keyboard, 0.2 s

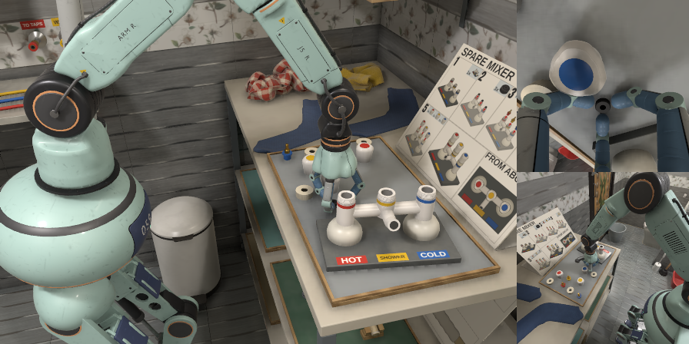R 131 631 828, 0 100 0, 62 0 -78, 25, tips 0 -20 133, 18 10 132, -18 10 133. Base. Camera 645, -3 54 84, 100 6 0

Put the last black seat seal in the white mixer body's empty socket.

> x9 thumb 0 6 0 index -4 -2 0 middle 5 -2 0
